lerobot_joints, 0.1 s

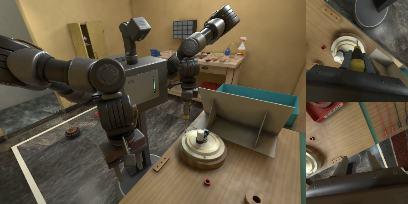R joints 135 33 -126 111 -69 31 -18, 490 -271 247, 1 0 -100, 0 -100 0, 56. L joints 135 17 -107 134 -57 29 -112, 352 114 237, 0 0 -100, -63 78 0, 29. Torso joints 689. Base. Camera 783 -356 634, -74 47 -48, 57 82 -7
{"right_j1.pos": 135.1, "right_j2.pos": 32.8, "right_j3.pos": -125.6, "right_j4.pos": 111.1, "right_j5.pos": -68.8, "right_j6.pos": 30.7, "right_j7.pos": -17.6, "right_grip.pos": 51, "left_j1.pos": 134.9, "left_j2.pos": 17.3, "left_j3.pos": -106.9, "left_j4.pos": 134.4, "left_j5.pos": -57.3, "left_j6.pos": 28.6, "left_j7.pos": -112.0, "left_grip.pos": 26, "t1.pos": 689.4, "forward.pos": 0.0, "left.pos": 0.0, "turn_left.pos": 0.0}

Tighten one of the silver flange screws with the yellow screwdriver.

{"right_j1.pos": 135.0, "right_j2.pos": 32.8, "right_j3.pos": -125.6, "right_j4.pos": 111.1, "right_j5.pos": -68.8, "right_j6.pos": 30.7, "right_j7.pos": -17.5, "right_grip.pos": 51, "left_j1.pos": 135.0, "left_j2.pos": 17.4, "left_j3.pos": -107.0, "left_j4.pos": 134.7, "left_j5.pos": -57.1, "left_j6.pos": 28.5, "left_j7.pos": -78.8, "left_grip.pos": 0, "t1.pos": 689.5, "forward.pos": 0.0, "left.pos": 0.0, "turn_left.pos": 0.0}
